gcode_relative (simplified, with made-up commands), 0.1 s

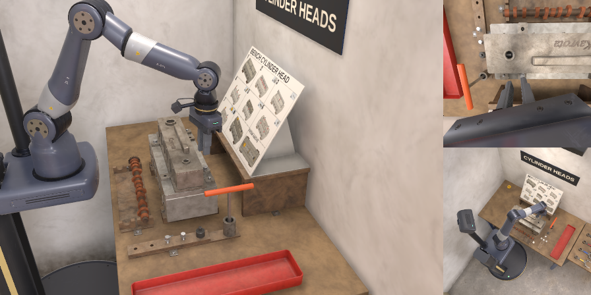R 499 -207 192, -8 -1 -100, -27 96 1, 18. Base. Camera 261 -1239 793, 24 84 -49, 96 -28 -1

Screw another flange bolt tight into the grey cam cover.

G91 G1 X-4.3 Y-14.8 Z4.1 A0.0 B-0.3 C8.4 S18.4
